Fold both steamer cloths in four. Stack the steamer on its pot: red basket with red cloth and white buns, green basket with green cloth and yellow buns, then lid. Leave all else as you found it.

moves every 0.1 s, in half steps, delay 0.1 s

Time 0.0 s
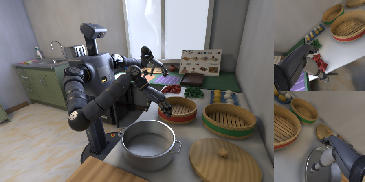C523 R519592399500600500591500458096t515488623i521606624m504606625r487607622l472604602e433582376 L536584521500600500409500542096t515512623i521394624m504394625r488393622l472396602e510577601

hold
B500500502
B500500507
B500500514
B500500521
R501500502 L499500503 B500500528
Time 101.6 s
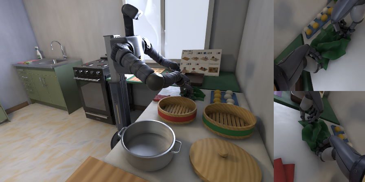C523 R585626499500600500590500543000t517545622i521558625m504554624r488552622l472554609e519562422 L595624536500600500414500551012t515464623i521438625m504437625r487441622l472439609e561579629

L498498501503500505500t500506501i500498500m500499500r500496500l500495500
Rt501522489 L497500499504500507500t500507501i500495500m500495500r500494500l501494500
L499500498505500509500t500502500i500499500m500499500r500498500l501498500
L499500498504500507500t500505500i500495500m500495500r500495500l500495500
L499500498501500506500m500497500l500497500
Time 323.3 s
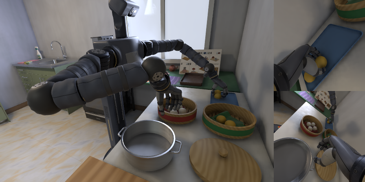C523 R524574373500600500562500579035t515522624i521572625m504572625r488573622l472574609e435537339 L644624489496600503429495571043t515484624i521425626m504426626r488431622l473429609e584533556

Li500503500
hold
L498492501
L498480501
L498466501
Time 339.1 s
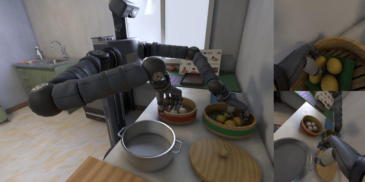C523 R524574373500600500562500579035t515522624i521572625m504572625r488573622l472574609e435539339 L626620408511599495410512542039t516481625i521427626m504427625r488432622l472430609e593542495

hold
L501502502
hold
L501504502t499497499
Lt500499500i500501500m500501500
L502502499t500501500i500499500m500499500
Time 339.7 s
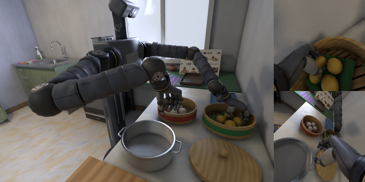C523 R524574373500600500562500579035t515522624i521572625m504572625r488573622l472574609e435539339 L626621408511599495410512542039t516481624i521427626m504427625r488432622l472430609e593542495

Lt500502500i500498500m500498500r500498500l500498500
Lt500503500i500497500m500497500r500496500l500496500
Lt500504500i500496500m500496500r500495500l500495500
Lt500504500i500496500m500496500r500491500l500491500
Lt500502500r500491500l500492500
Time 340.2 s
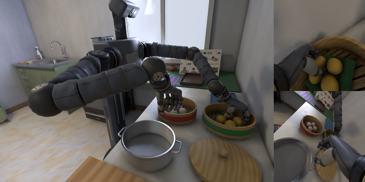C523 R524574373500600500562500579035t515522624i521572625m504572625r488573622l472574609e435539339 L627621408511599495410512542047t516484624i521423626m504423625r488428622l472426609e592543495

Lt499500500i499500500m501500500r500495500l500495500
L500492500t499503500i500497500m500497500r500495500l500495500
L500482500t499500500i500500499m500499500r500499500l500498500
L501464502t500503500i500496500m500496500r500496500l500496500
L501448502t500501500i500499500m500499500r500499500l500499500e506466506
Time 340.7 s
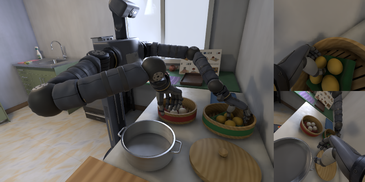C523 R524574373500600500562500579035t515522624i521572625m504572625r488573622l472574609e435539339 L627618408511599495410512542052t515487624i521420625m504419625r487419622l472417609e593541496

L500438504t500505500i500495500m500496500r500495500l501498500
L497440511t500501500i500499500m500499500r500499500l500498500
L495450519t500504500i500496500m500496500r500496500l501498500
L493456523t500501500i500499500m500499500r500499500l500498500
L493466523t500504500i500497500m500496500r500497500l500497500
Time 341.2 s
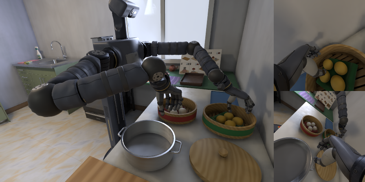C523 R524574373500600500562500579035t515522624i521572625m504572625r488573622l472574609e435539339 L626604411512599495410513542061t515491624i521415625m504415625r487415622l473413609e595532502

L495476519m500498500r500498500
L496486512t500502500
hold
hold
hold
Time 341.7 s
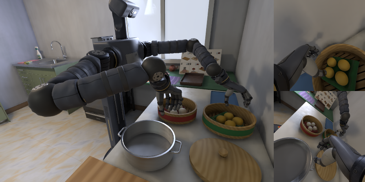C523 R524574373500600500562500579035t515522624i521572625m504572625r488573622l472574609e435539339 L625599414511599495410513542065t515494624i521413625m504413625r487413622l473410609e595530505

hold
R500500504 L499498505501504502500
R502500508t500499500i500501500m500501500l501501500 L497494514501508502500t500499500l500501500
R505502511500498500500 L494490525501514502500i500501500m500501500r500501500l499500500e502484534
R506502517r500501500l500501500 L490488534501522502500i499500500m500500501l500501500
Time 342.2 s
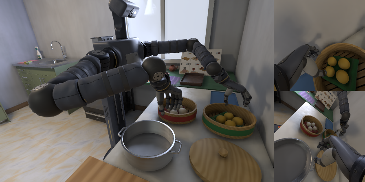C523 R524574374500600500561500579036t515521624i521572625m504573625r488573622l473575609e436539339 L624598417510599495413511548065t515493624i521413625m504413625r487413622l472411609e595529509

R506504522500498500500 L489486540502526503500t500497500i500501500m500501500
R507506524500498500500 L487488543502528503500t500498500i500502500m500502500r500502500l500502500
R510508524500496500500 L482488544502530503500t500498500m500501500l500501500
R508510525t500499500 L482488544502532503500i500502500m500502500r500502500l500502500
R508510525500498500500 L481490542502532503500t500497500m500501500l500501500
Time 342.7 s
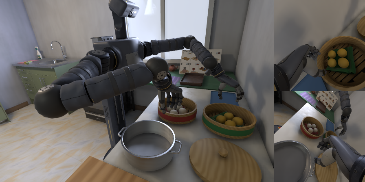C523 R527576381500600500559500581037t515521624i521573625m504573625r488573622l472575609e440540338 L620595428506600495428508569061t515491624i521415625m504415625r487415622l472413609e595525525

R508510525 L478492541502530503500t500498500i500502500m500503500r500502500l500502500e489484551
R509510527500498500500 L476492541502530503500t500497500m500501500l500501500e487482552
R508512528i500501500m500501500r500501500l500501500 L476494541502530503500t500499500i500502500m500502500r500502500l500501500e486486551
R508514528500498500500 L475496539501532502500t500497500m500501500
R508514528500498500500t501499500 L474498537501532502500t500499500i500502500m500503500r500502500l500502500
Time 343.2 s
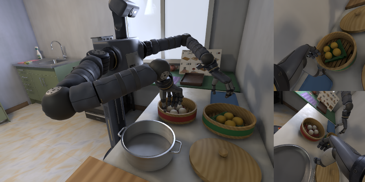C523 R529579388500600500558500581038t514521624i521573625m504574625r487574622l472576609e445542338 L614593438503600495451506587055t515488625i521418625m504417625r487417622l472416609e591522538

R509514530 L473496536501530502500t500497500m500501500
R509514530i500501500m500501500l500501500 L470496535503530501500t500499500i500502500m500502500r500502500l500502500
R509514530 L466498533503532501500t500497500
R509514530 L467500530501532502500t500499500i500502500m500502500r500502500l500501500
R509516530 L467500530501530502500t500497500
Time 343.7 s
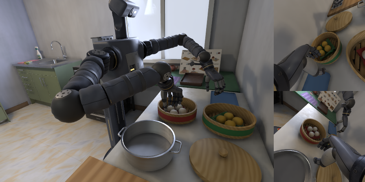C523 R531583396500600500558500582040t515520624i521574625m504575625r487574622l472577609e450545338 L606593447501600496477504597050t515485625i521420625m504420625r487420622l472418609e588522548

R510516531 L465502531503530501500t500499500i500502500m500502500r500502500l500501500
R508518533 L462504530503532501500t500497500l500501500
R508520533t500501500e524506502 L459506530501532502500t500499500i500502500m500502500r500502500l500502500e489504523
R508522533t499500500i500499500m500499500 L459508530501532502500t500497500
R509522534 L458510528502532499500t500499500r500502500l500502500
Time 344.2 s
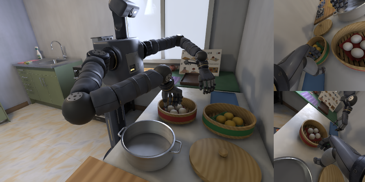C523 R534588404500600500558500582040t515520624i521574625m504575625r487574622l472577609e457548339 L595594455499600497505503600045t515482625i521423626m504423625r488422622l472420609e584524555

R509524537 L457512529502530499500i500501500m500501500
R509526537l500499500 L455514530503530501500l500502500
R509528537 L454516528503530501500t500497500i500502500m500501500
R508528535 L451518528502532499500t499500500i500501500r500502500
R509530537 L451520528502532499500t500497500i500502500m500501500l500501500
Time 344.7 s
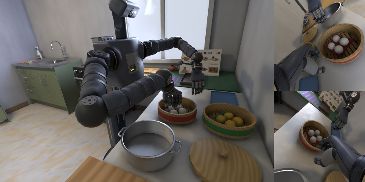C523 R536596414499600500558500582039t515520624i521574625m504574625r487574622l472576609e464553341 L583598463500600499533501594041t515480625i521425626m504424625r488424622l472422609e581527560

R507530538t501501500 L451520528501530502500t500499500i500502500m500502500l500501500
R508528535 L455520525501526502500t500497500m500501500l500501500
R506524529 L459516521500524500500t500500499r500501500l500501500e497500502
R505518523 L467514515502518499500t500501500m500501500
R502514515 L477508509502512499500
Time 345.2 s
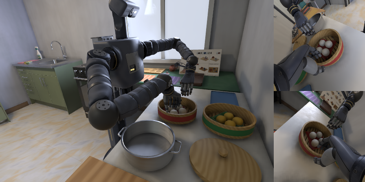C523 R538602422500600500558500582038t515521624i521574625m504574625r487574622l472576609e471558345 L572602469500600499554501584038t515479624i521426625m504425625r488426622l472424609e580529562

R501508509 L487506506
L497500502501502502500
L500500500
hold
hold
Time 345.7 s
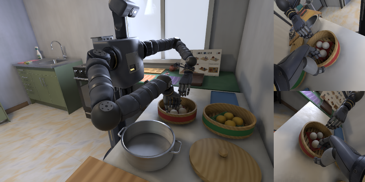C523 R538603423500600500558500582038t515521624i521574625m504574625r487574622l472576609e471559345 L571603470499600500556500583039t515480625i521426625m504426625r488426622l472424609e580529562

hold
R499504498500498500500 L500504500499500498500
R499510498 L499510498
R498516497 L497518499500502500500
R496522498i500501500r500498500l500498500 L497522499500502500500t500499500i500501500r500501500l500502500
R496528498t500504500i500498500m500499500 L497528499t500497500i500502500m500501500
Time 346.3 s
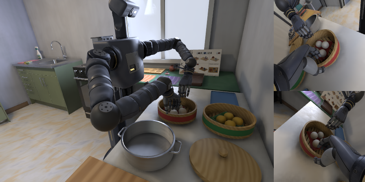C523 R538606423500600500557500582038t515521624i521574625m504574625r487574622l472576609e470560345 L570607470500600500557500582039t515480625i521427625m504426625r488426622l472424609e581530561

R499530498t500503500i500497500m500497500r500497500l500497500 L500530500t500497500i500503500m500504500r500503500l500503500
R500530500t500503500i500499500m500499500 L498530501t500497500m500501500
R500526500t500507499i500496500m500498500r500498500l500498500 L500526500t500498500i500502500m500503500r500503500l500502500
R500520500t500501500i499500500m500500501 L500520500t500497500i500502500m500501500
R500512500t500506499i500497500m500498500r500499500 L500512500t500499500m500502500
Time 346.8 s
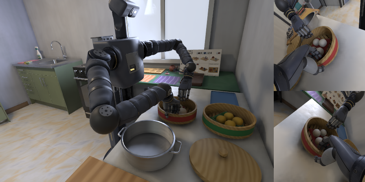C523 R538614423500600500557500582029t516527624i521570625m504571625r488571622l472572609e469563346 L570614470500600500557500582031t515476625i521430625m504430625r488430622l472428609e582532559

R498506501t500499500i500499500m500499500 L500506500
Rt500497501m500498500
Rm500499500
R500500500
Rt500502500i500497500m500497500r500497500l501497500 Lt500497500i500503500m500503500r500503500l500503500
Rt500507499i500498500m500498500 Lt500494498i500503499m500502499
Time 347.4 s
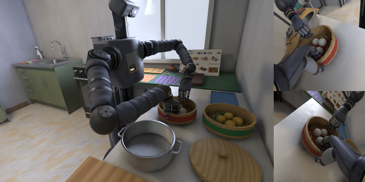C523 R538614423500600500557500582030t515524625i521569625m504569625r488570622l472572609e469564346 L570614470500600500557500582030t515476625i521431625m504431625r488431622l472428609e582532559

Rt500503500i500498500m500497500 Lt500498500i500502500m500503500
Rt500507498i500498499m500498499l500499500 Lt500494499i500503500m500501500
Rt500501500i500497500m500496500r500497500l500496500 Lt500500501i500502501m500502501r500503500l500504500
Rt500503499i500499500m500499500 Lt500496499i500503499m500502499
Rt501510497i500496499m500498499 Lt501487497i500507498m500505499
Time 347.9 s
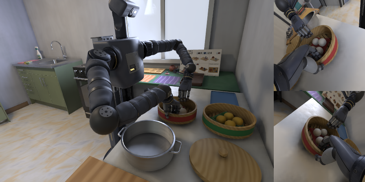C523 R538614423500600500557500582019t515531624i521565625m504565625r488566622l473567609e469564346 L570614470500600500557500582020t515470624i521436626m504434626r488435622l472433609e582532559

Rt500501500i500500501m500499500r500499500 Lt500497499i500503499m500501499
Rt500507498i500496499m500497499 Lt500493498i500505499m500502500r500503500l500502500
Rt501513496i500492498m500495499r500496500l500496500 Lt499507502i500496501m500500501r500500499l501500500
Rl500497500 Lt499503502i500499501m500502501r500502500l500502500
Rt502518493i499491497m500495498r500495500l500496500 Lt500502501i500498501m500499500r500504500l500504500
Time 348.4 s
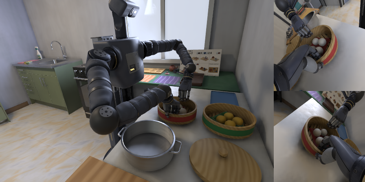C523 R538614423500600500557500582005t516540621i521559624m504560624r488562622l473564610e469564346 L570614470500600500557500582013t515466624i521439624m504437625r488437621l473435609e582532559

Rt502517493i499491497m500496499l500497499 Lt501488497i500506499m500503499r500502500l500502500
Rm500495499r500496499 Lt502479493i500511497m500505498
Rt502518492i500490497r500495498l500497499 Lt502484494i500508497r500503500l500504500
Rt502520490 Lt503479491i500508497m500505498r500504500
Rt502523489i500489496m500495498l500498500 Lt503476489i499510496m500504499l500503499
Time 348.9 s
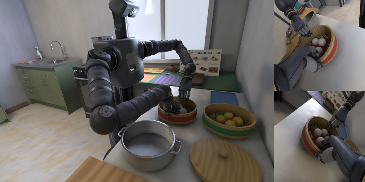C523 R538614423500600500557500582002t516540622i521557624m504557624r487559622l472563609e469564346 L571615470500600500557500582003t515462623i521445623m504442623r488441622l472438610e582532559

Lt503475489i499511496m500504499r500504498l501504499
Lt503474488i499511496r500504498
Lt504474488m500504499l501503499
Rr501497499 Lr501503499
Ll500503499
Li500511495l500502500
Lr500502499
hold
Ll499503499
R501494502 L497494499
R501488502 L497488499
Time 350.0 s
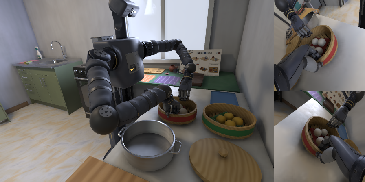C523 R538614423500600500557500582001t516540622i521557624m504557624r488559622l472563609e469564346 L570614470500600500558500582001t515462623i521446624m504445624r488443621l473439609e582532559

R501478502 L499478498
R498470501t503524489 L499470498
R500462500 L498462497
R499458498 L498458497
R497456499 L495456496
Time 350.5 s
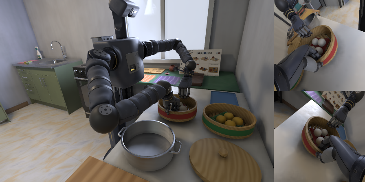C523 R538608422500600500557500582001t516540622i521557624m504557624r488559622l473563609e470560345 L570608470500600500558500582001t515462623i521446624m504445624r488443621l472439609e580530561

R496456498e502490496 L494456494m501503498e496482505
R495456496i499489495e501474490 L493456493
R494458494 L493456493r500501500
R494460494 L492460491
R493466493 L491466489
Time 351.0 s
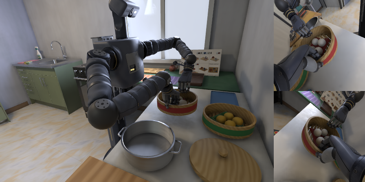C523 R536597421500600500556500583001t516541622i521557624m504557624r488559622l473563609e469555343 L569597469500600500558500582001t515462623i521446624m505445623r488443621l472439609e580527562

R492468491i499489496 L490470487
R490472487 L488472484r500502499
R487474482 L485474479
R484476477 L482476474
R481478472 L478478469m500504498
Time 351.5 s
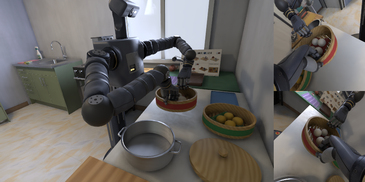C523 R533590418500600500556500583001t516541622i521557624m504557624r488559622l473563609e465551341 L566590465500600500558500582001t515462623i521446624m505445623r488443621l473439609e582525559

R478480469 L477480467
R478484469 L477484467l500502500
R481488472 L478486469
R485492479 L483490475
R491494485 L490494483
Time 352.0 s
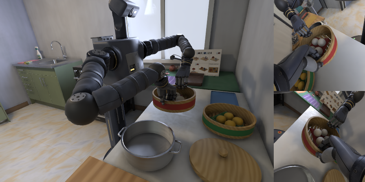C523 R528586410500600500556500583001t516540622i521557624m504557624r488559622l473563609e455547339 L561586457500600500558500582001t515462623i521446624m505445623r487443621l473439609e586522552

R496496493t503524487r500498499 L494496490
R499498498
hold
Rt503524488 Ll499503499
hold
R495498496 L496498493
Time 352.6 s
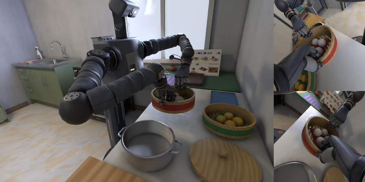C523 R527586408500600500556500583001t516540622i521557624m504557624r488559621l473563609e453547339 L560586455500600500558500582001t515462623i521446624m505445623r487443621l473439609e587522550

R490498487 L489498486e507488484
R484498477 L483498475
R480498470 L477498467
R473498463 L473498460r500501500
R470500459 L468498456
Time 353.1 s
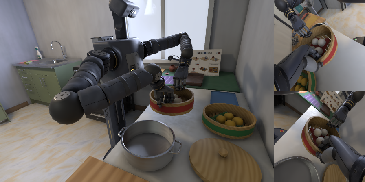C523 R522586402500600500556500583001t516541622i521557624m504557624r488559621l473563609e444545339 L555586449500600500558500582001t515462623i521446624m505445623r487443621l473439609e590519542

R469500458 L467498454
R469498458 L467498454r500502499e515480440
R469498458 L467498454
R468498456r500499500l499498500 L467498454
R467498457i500488495 L467498454
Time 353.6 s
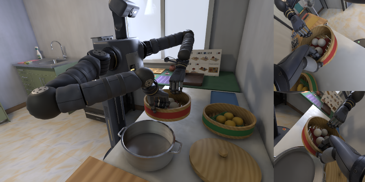C523 R514586390500600500556500583001t516540622i521556624m504557624r488559621l472563609e429540341 L547586437500600500558500582001t515462623i521446624m505445623r487443621l473439609e593515525

R467498457t502524488r500498500 L469496453
R467498457l500496499 L469496453l500502500
R468498456500500500500r500497499 L467498454e498484436
R468498456 L467498454
R468500456 L466498453
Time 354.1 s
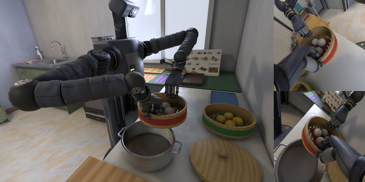C523 R505586378500600500556500583001t516540622i522556624m504557624r487559622l472562609e417535345 L538586426500600500558500582001t515462623i521446624m505445623r487443621l473439609e593512508

R467500454 L466498453
R467498454 L465498451
R466498453 L467498450r501501500l499503499
R466500455 L465500451e483492438
R467500457 L466500453t505473487
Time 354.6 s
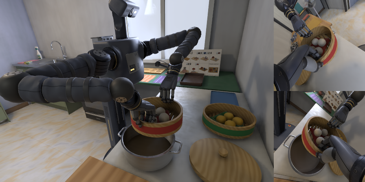C523 R497586366500600500556500583001t516540622i522556624m504556624r487559622l472562609e408530349 L529586413500600500558500582001t515462623i521446624m505445623r488443621l473439609e590512491

R467500457 L469500453l499502500
R470502459 L471500457
R473502463 L473502460
R476504468 L476502465l499503499
R482506474 L481504472
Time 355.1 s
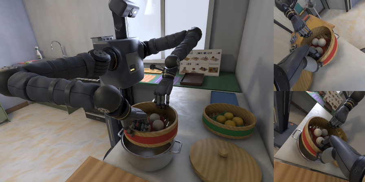C523 R489587355500600500556500583001t516540622i522556624m504557624r487559622l472562609e403526352 L522587402500600500558500582001t515462623i521446624m505445623r488443622l473439610e586513479

R487510482 L486510481
R492512491 L493514488
R496508498 L499510494e494498490
Le494492494
Rt502525488m501496499l501498500
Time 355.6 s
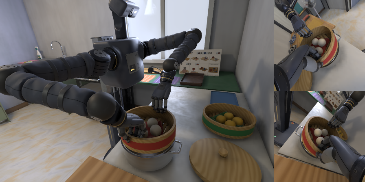C523 R487590352500600500556500583001t516540622i522556624m504557624r487559622l472562609e403526353 L520589399500600500558500582001t515462623i521446624m505445623r488443622l473439609e584513475

hold
hold
R501500502 L500500500
R499504503 L500504500
R499506505 L500506500
R499506505 L500506500
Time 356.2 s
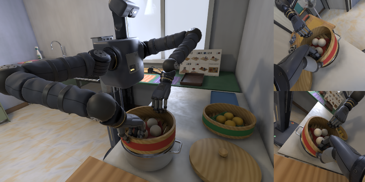C523 R486591352500600500556500583001t516540622i522556624m505556624r487559622l473562610e403526353 L519590399500600500558500582001t515462623i521446624m505445623r488443622l473439609e584514474

R500506504 L500504500
R500504504 L500504500
hold
L500500500
hold
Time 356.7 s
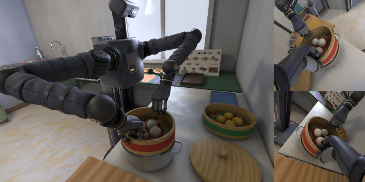C523 R486592352500600500556500583001t516540622i522556624m505556624r487559622l473562610e403526353 L519592399500600500558500582001t515462623i521446624m505445623r488443622l473439609e584514474

hold
R501500502t503526487m500496498r500498500
R501502502 L502500499
R502502503 L502502499l500503500
R500504504 L502504499
R500504504 L502504499
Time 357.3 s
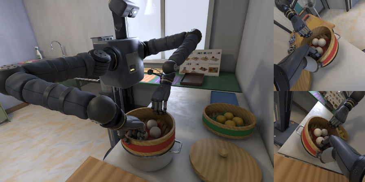C523 R486593352500600500556500583001t516540622i522556624m504556624r487559622l473562610e403526353 L519593399500600500558500582001t515462623i521446624m505445623r488443622l473439610e584515474

R500504504 L500502500
R502504503 L500502500
R501504502 L502504499
R501504502 L502504499
R502504503r500497499l500498499 L502504499
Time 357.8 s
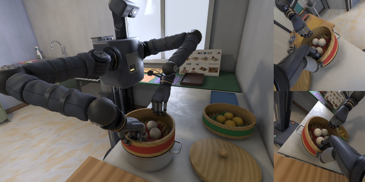C523 R486594352500600500556500583001t516540622i522556624m504556624r487559622l473562610e403526352 L519594399500600500558500582001t515462623i521446624m505445623r488443622l473439610e584516474

R502504503 L500504500
R500504504 L500504500
R499504503 L500504500
R499506503r501497499l499499500 L502504499
R499508503 L502504499
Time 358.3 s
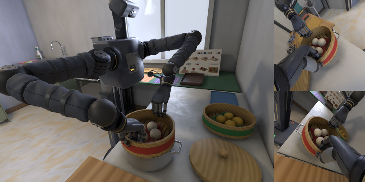C523 R486595352500600500556500583001t516540622i522556624m504556624r487559622l473562609e403526352 L519595400500600500558500582001t515462623i521446624m505445623r488443622l473439610e584517473

R500500500500500500500 L500500500500500500500
hold
L502500499
hold
L502500499
hold
hold
R502500503l501498500
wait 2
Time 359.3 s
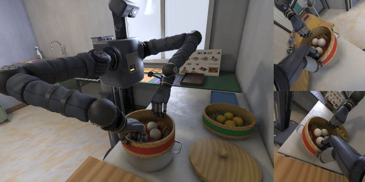C523 R486595352500600499556500583001t516540622i522556624m504556624r488558622l473562610e403526352 L519595400500600500558500582001t515462623i521446624m505445623r488443622l473439610e584517473

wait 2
R500502504503502501500t502520491i498491496m500497499r500498499l499498500 L502500499500498500500t502486495i500506498m500502499l500502500
Rt501514494i499494497m500499499r500499500l499499500 Lt499500500i500501500m500501500r500501500l500500501
R501502506t500505498i500498499m500499499l500499500 L502500499499498498500t500501500i500498500m500498500r500498500l500498500
R501502506500502500500t500499500i501501500m500501500r500501500l501501500 Li500499500m500499500r500499500l500499500
Rt500498500i501502500m500502500r500502500l500502500 L503500501500498500500t500499499i500498500m500498500r500498500l500498499
